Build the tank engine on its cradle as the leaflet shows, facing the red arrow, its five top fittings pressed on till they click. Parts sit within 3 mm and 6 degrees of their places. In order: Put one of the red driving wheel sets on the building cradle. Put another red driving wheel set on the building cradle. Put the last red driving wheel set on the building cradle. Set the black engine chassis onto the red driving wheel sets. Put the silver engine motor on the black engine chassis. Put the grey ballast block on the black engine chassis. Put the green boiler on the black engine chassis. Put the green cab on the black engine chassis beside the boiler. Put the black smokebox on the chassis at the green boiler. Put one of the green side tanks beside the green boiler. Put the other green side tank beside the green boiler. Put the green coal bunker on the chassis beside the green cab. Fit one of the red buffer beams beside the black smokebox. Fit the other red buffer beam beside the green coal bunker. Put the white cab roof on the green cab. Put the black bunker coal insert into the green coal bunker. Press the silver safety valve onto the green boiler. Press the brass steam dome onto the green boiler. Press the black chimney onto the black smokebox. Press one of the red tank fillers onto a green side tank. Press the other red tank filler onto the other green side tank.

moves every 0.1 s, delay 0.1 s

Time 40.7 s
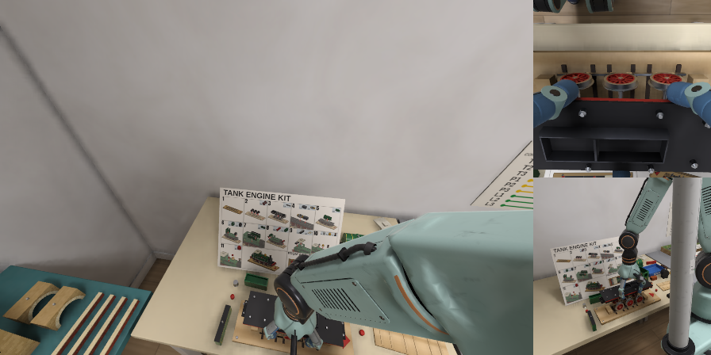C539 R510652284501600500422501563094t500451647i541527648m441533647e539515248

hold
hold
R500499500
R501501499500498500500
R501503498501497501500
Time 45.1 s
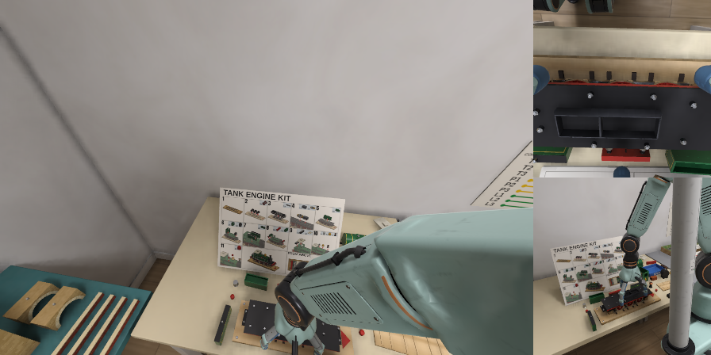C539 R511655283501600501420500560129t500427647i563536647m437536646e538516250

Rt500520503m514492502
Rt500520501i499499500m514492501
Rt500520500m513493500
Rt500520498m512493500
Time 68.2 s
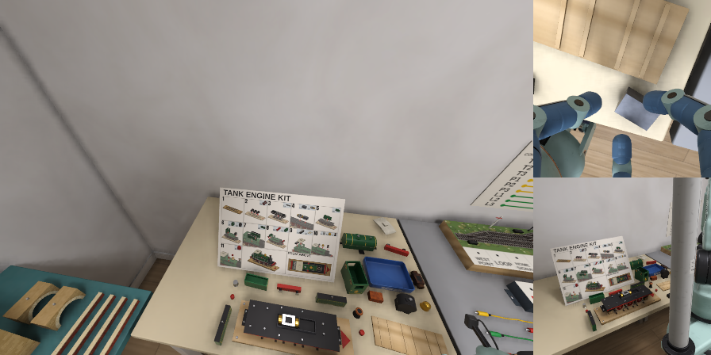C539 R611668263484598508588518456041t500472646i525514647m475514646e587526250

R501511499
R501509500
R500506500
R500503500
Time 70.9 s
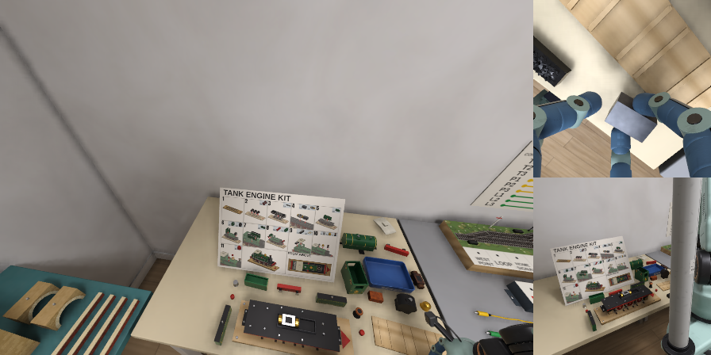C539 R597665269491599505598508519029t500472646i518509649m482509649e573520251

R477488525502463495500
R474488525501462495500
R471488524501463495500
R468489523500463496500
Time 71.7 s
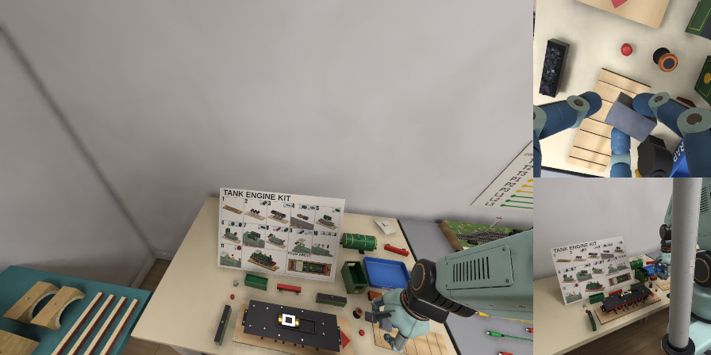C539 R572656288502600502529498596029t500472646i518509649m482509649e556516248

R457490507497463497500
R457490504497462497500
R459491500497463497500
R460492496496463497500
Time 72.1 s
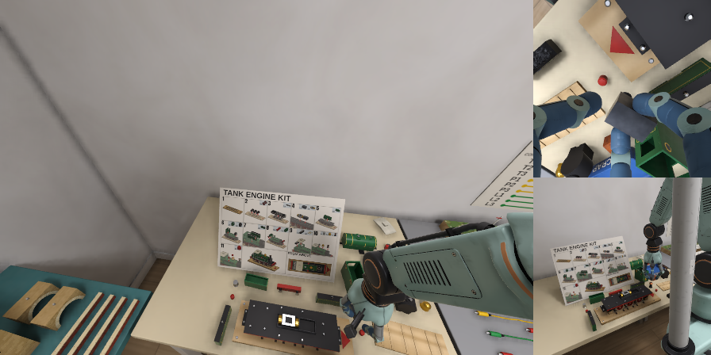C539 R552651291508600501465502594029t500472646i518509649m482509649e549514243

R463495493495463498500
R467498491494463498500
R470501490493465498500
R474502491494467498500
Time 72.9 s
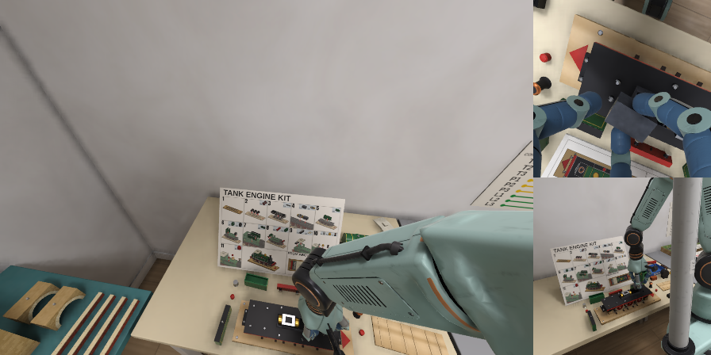C539 R527650286517599498404517522029t500472646i518509649m482509649e541515247

R495502502
R498501500500499500500
R500500500
hold
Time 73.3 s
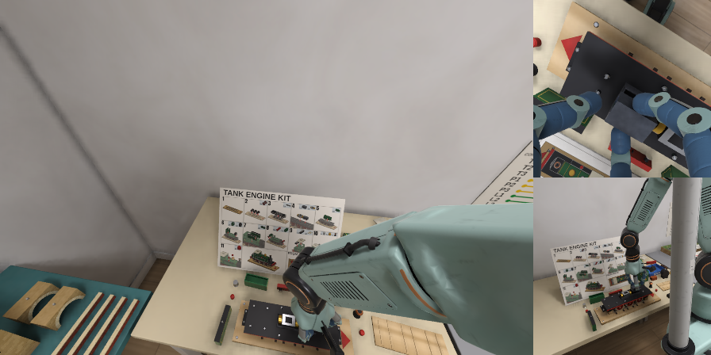C539 R525651286518598498403518515029t500472646i518509649m482509649e540516249

hold
R499501500
R497503500
R497504501501501500500
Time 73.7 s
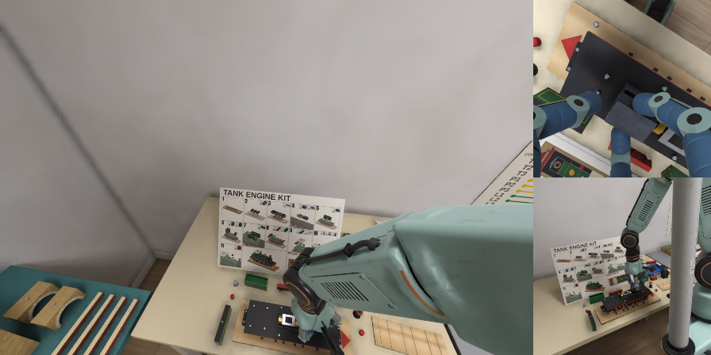C539 R525652286518598498403518515029t500472646i518509649m482509649e540516249

R498505501
R499505500
R500505500
R500505500
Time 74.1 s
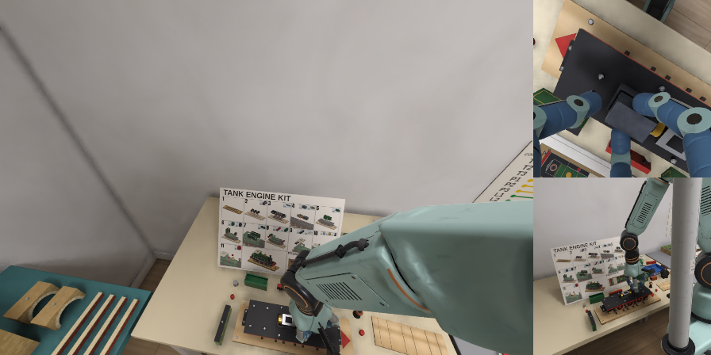C539 R524654287518598498403518516029t500472646i518509649m482509649e538517252

R500504500
R500503500
R500503500
hold
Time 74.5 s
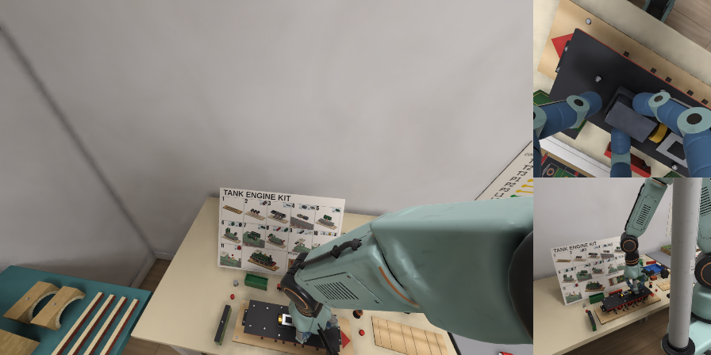C539 R524656287518598498403518516029t500472646i518508649m482509649e538518253

hold
hold
Ri505503500m495503500
Ri504502499m496503499
Ri504502499m496503499
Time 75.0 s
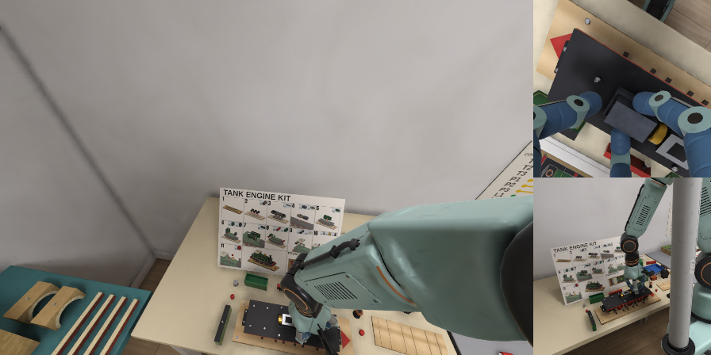C539 R524656287517598498403517516033t500472646i521510649m480510649e538518253

Ri505503500m495503500
Ri503503499m497502499
Ri502503499m498502499
hold
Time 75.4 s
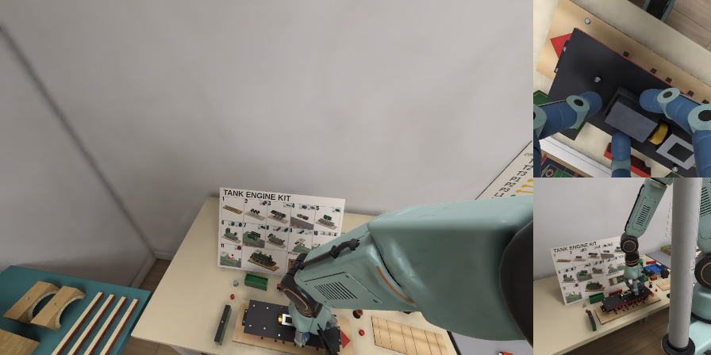C539 R524656287517598498403518516039t500472646i524512648m476513648e538518253

hold
hold
R507496500500502500500t500495500i504503499m495503499
R516492500501505501500t500483500i515509499m485509499
R528489500502510501500t500472501i524515500m476515500
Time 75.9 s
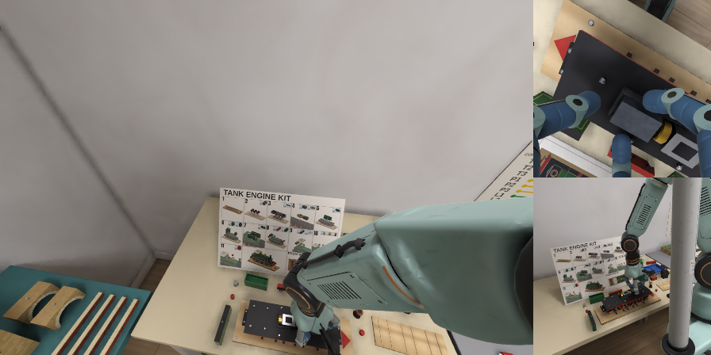C539 R526655287517598498403517518045t500469646i527515647m473515647e539517252

R537488502503514501500t500465500i531518500m469518500
R545489505503517501500t500463499i530518500m470517500
R550491508503520501500t500476499i523513499m477513499
R552495512503522502500
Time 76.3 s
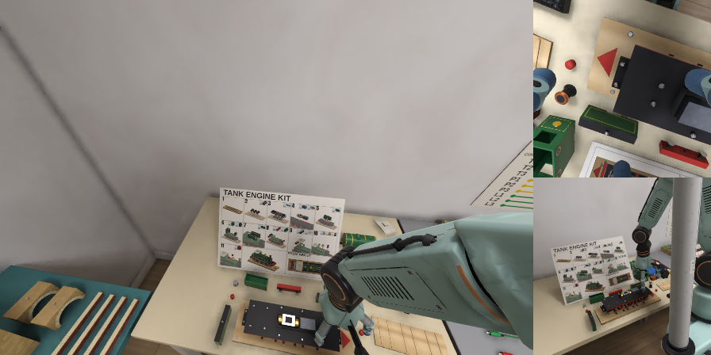C539 R543650288514599499410513541127t500426647i561535648m439535648e546514245

R551499515503523502500t500496500i505503499
R549501521503525501500
R546502527503526501500t500499500
R541503534503527501500t500501500
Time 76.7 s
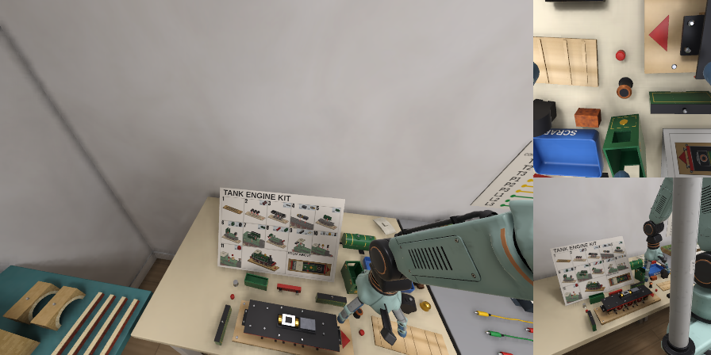C539 R567650298509600499433507574142t500418647i570540647m430540646e553516249

R536504540503527502500
R531504545503526502500
R525504548502526502500
R518504550502525502500
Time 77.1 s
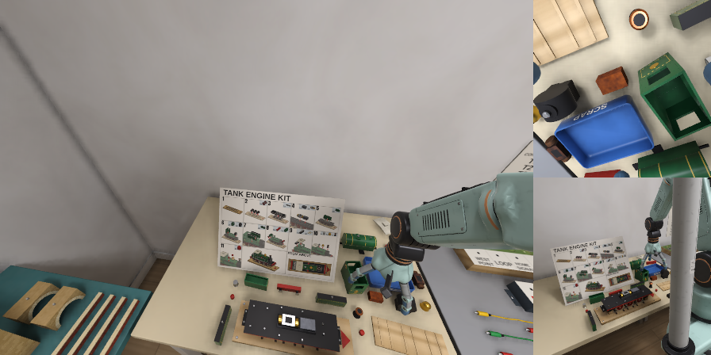C539 R581652317504600499468503595142t500420647i570540647m430540646e560523263

R513505551502523501500
R508507549502520501500
R505509546502518502500
R502509540502515502500
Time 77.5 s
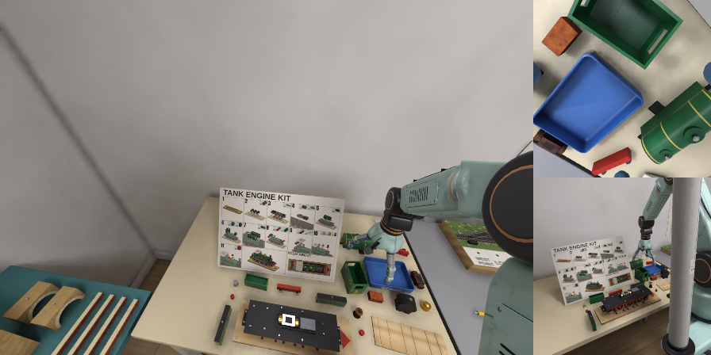C539 R585655339501600499500501600142t500420647i570540647m430540646e564534277

R500508532501511501500
R500507523501508500500
R499506515501505500500
R499503507
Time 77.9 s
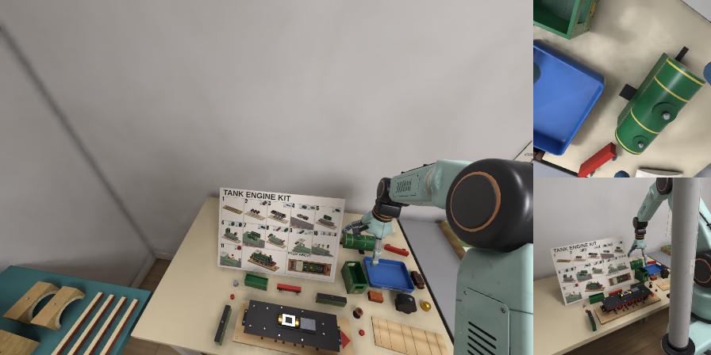C539 R585658349500600499514501599142t500420647i570540647m430540646e565541284

R500501502
hold
hold
R500506500
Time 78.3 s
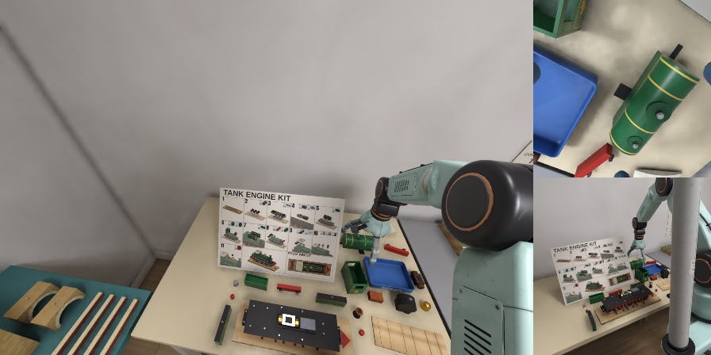C539 R585658350500600500514500599142t500420647i570540647m430540646e565541284

R500512500500499501500
R500515500
R500514501
R500512500
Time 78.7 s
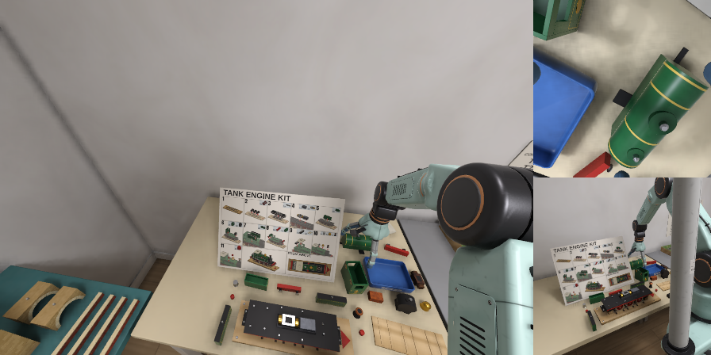C539 R585664350499600500513500599142t500420647i570540647m430540646e566544287

R500508500
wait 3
Ri498499500m502499500
hold
Rm502499500
Ri498499500m503499500
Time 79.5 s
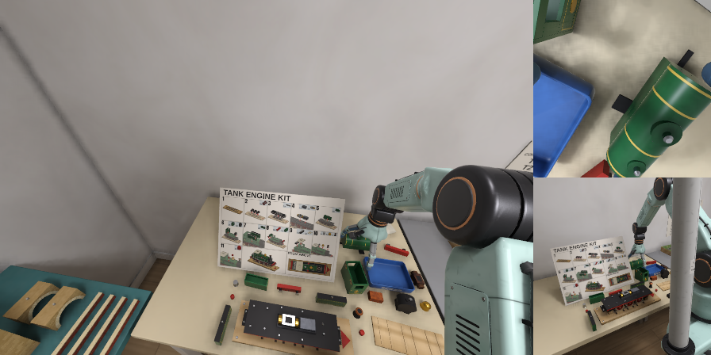C539 R585666350499600500513500599138t500420647i565538647m435538647e566545287

Ri497499500m503499500
Ri497498500m503498500
Ri497498500m503498500
Ri497498500m504498500
Ri496498500m505498500
Rm506497501
R500500500m509497502
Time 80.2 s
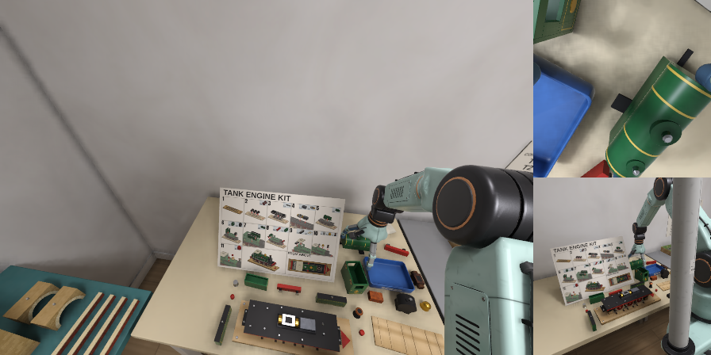C539 R585667350499600500513500599135t500420647i564536646m436536646e567545287

Rm511497502
R500499499m512497502
R500492496501498500500m513498502
R501483492501496500500
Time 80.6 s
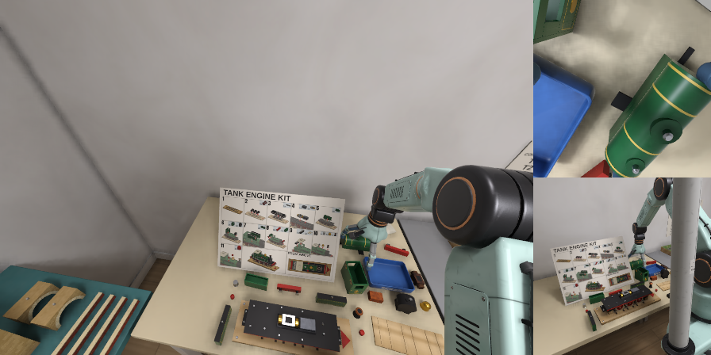C539 R585666349499600500513500599134t500420647i566536645m440534647e566544286

R502472485500492500500
R502465478500489500500
R502461473500485500500
R501462468499481500500
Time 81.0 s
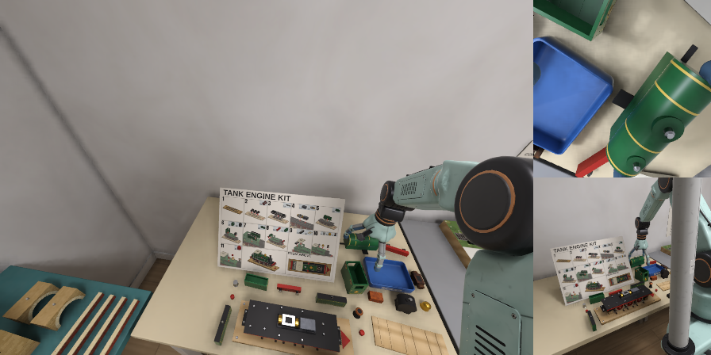C539 R585653342499600501499499600134t500420647i568536645m441534648e564533275

R498472462499475499500
R495483457500469499500
R489489457500465500500
R483491461499462500500
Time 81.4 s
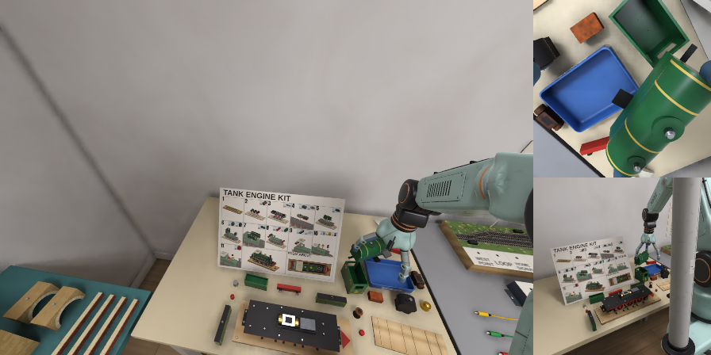C539 R585643327500600501465499594134t500420647i568536645m441534648e561524264

R478492467499461500500
R473493473499461500500
R469493479499462500500
R466494483500462500500
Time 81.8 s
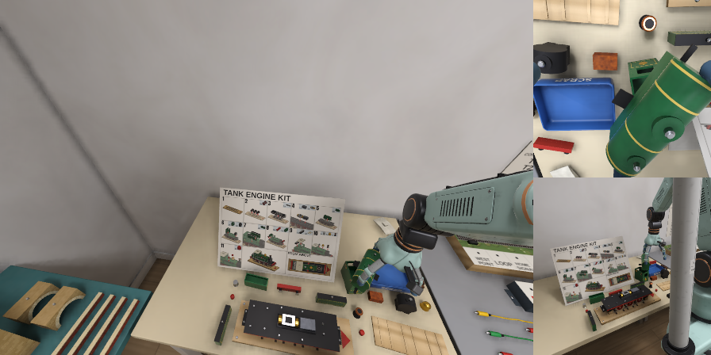C539 R574639311500600501415499552134t500420647i568536645m441534648e554516248

R463497487500462500500
R461499490500461500500
R459501493500462500500
R458501495500462500500
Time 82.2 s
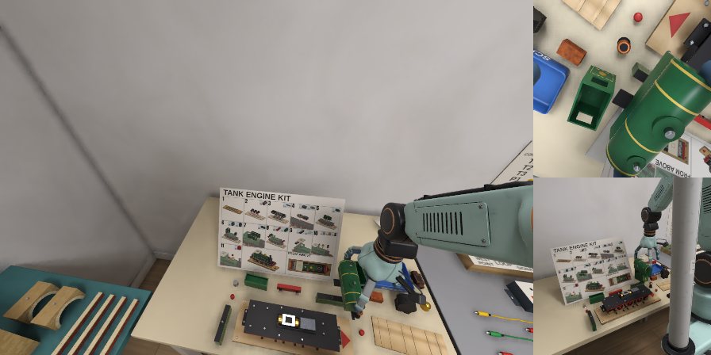C539 R557638306500600502400500495134t500420647i568536645m441534648e550514242

R457501496500462500500
R457502496500463500500
R457502495499462501500
R458501494499462501500
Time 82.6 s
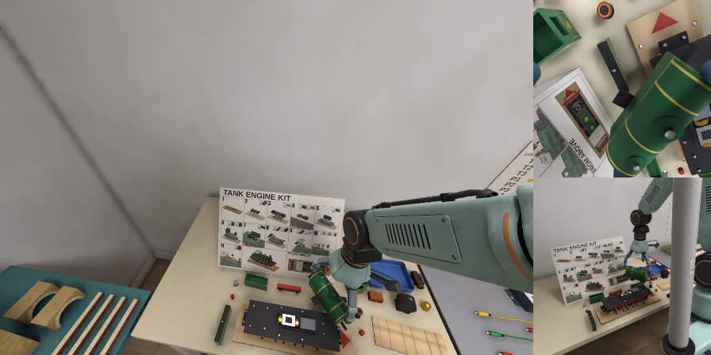C539 R538639304501600502419502441134t500420647i568536645m441534648e548513242

R461502492500463500500
R465503490500465500500
R472503490500471501500
R478504491500477501500
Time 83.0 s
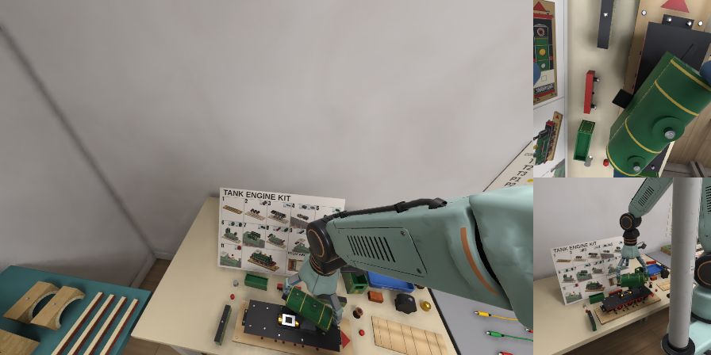C539 R522640300501600502462502407134t500420647i568536645m441534648e545514243

R485504492500483501500
R490504494500488501500
R495502497
R499501499499499500500
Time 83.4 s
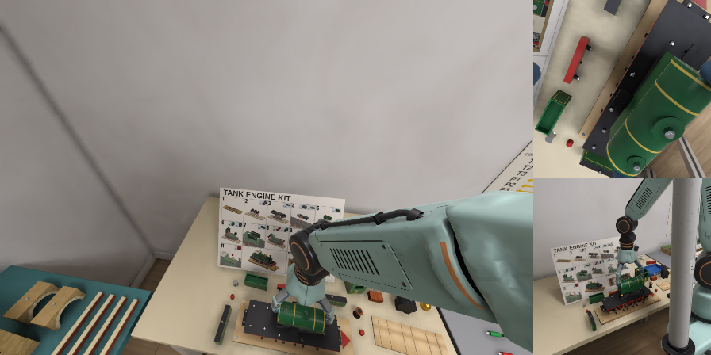C539 R516641297500600502484502401134t500420647i568536645m441534648e544514243

R500500500
hold
R500500500500500501500
R499501500499499501500
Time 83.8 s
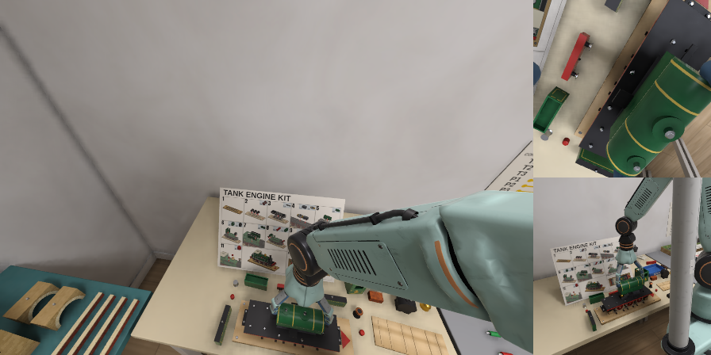C539 R516642297500600501485501401134t500420647i568536645m441534648e544514244

R498503500498499501500
R498504500
R498504500499499501500
R499505500
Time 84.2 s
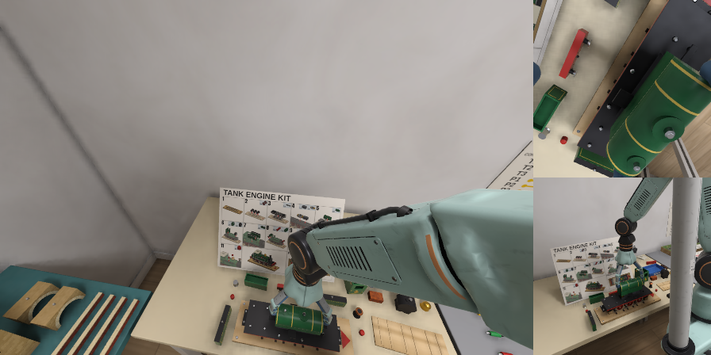C539 R515643296498600500486500401134t500420647i568536645m441534648e543514245

R500505500
R500505500
R500505500
R500505500
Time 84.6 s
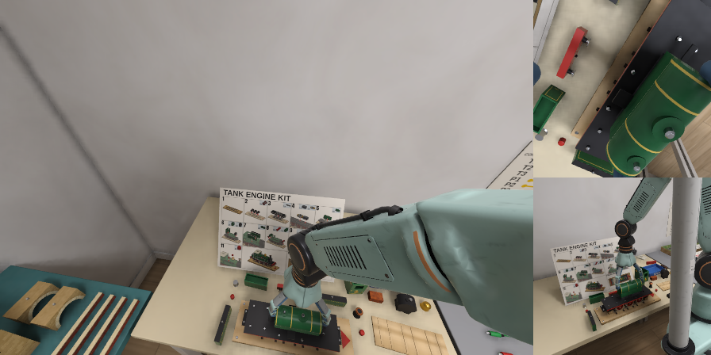C539 R515646296498600499487499401134t500420647i568536645m441534648e542515248

R500504500
R500504500
R500505500
R500505500
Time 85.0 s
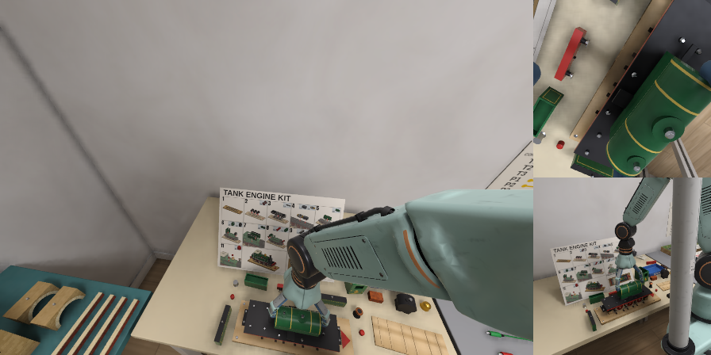C539 R515648296498600499487499401134t500420647i568536645m441534648e541516250

R500504500
R500504500
hold
R500501500
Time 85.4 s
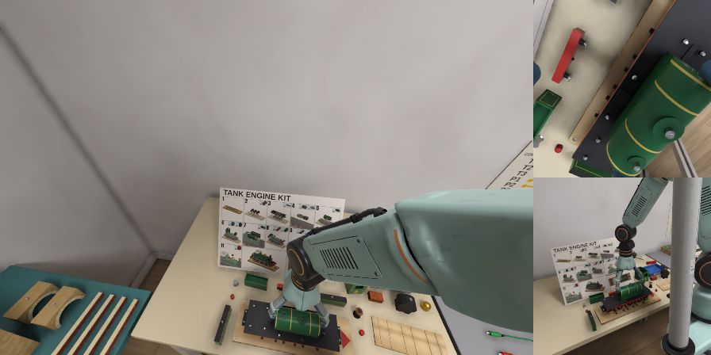C539 R515650296498600499487499401134t500420647i568536645m441534648e541517251

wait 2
Rt500495498i504502499m499500501
R500501500500500500500t500494498i507504498m496503500
Ri509505496m495503499
Rt500496498i507504497m494504498
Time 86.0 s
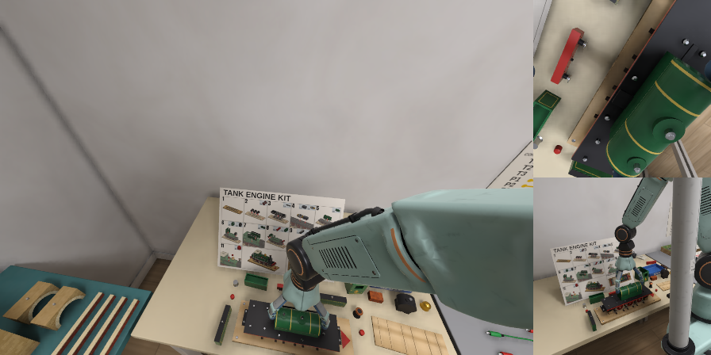C539 R515650296498600499487499401142t500415645i573539644m439536648e541517251

Rt500496498i501502500m494503499
Ri497501502
Rt500499500i496500503m496502499
Ri498500502m495503499
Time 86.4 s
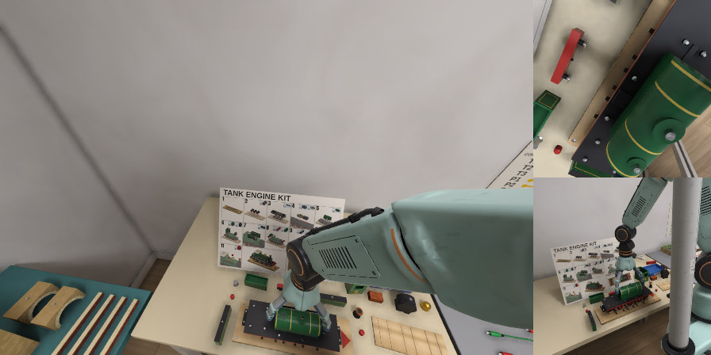C539 R515650296498600499487499401142t500411643i575542643m432539646e541517251

Ri500501501
Ri501502500m496502499
Ri502502499m495503498
Ri502502499
R500499500
